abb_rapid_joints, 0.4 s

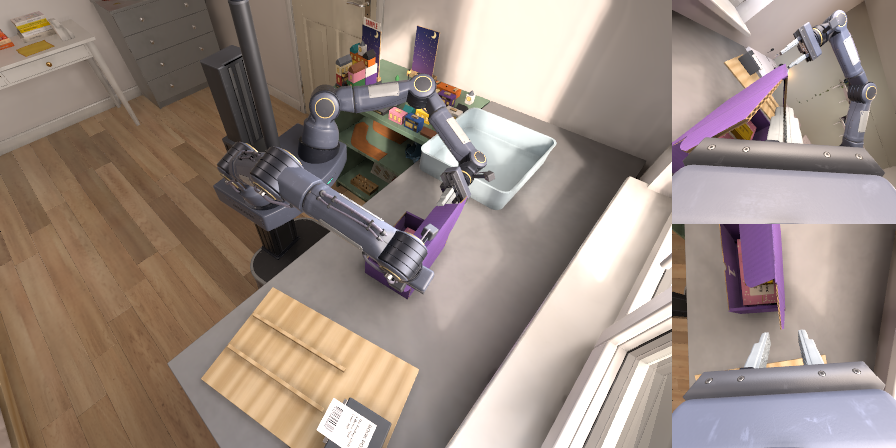R joints 4 55 1 39 1 88 -93, 642 -211 246, -4 37 -93, 100 1 -4, 40. L joints 37 74 45 65 26 71 -60, 592 92 204, 1 -100 1, -57 0 82, 2. Torso joints 515. Base. Camera 773 -610 953, -41 47 -78, 79 61 -5
T_ROB_R: MoveAbsJ [4.0,55.1,1.3,39.0,0.7,88.2,-93.0], vmax, fine, tool0;
T_ROB_R: g_MoveTo 40.4;
T_ROB_L: MoveAbsJ [36.5,73.6,45.4,64.6,26.1,71.0,-60.4], vmax, fine, tool0;
T_ROB_L: g_MoveTo 2.2;
Set_torso [515.0];
Set_base [0.0,0.0,0.0];

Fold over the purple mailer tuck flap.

T_ROB_R: MoveAbsJ [4.0,55.0,1.3,39.2,0.7,88.1,-93.1], vmax, fine, tool0;
T_ROB_L: MoveAbsJ [36.2,78.9,49.9,58.0,19.7,72.2,-84.6], vmax, fine, tool0;
T_ROB_L: g_MoveTo 1.9;
Set_base [-0.1,0.0,0.0];
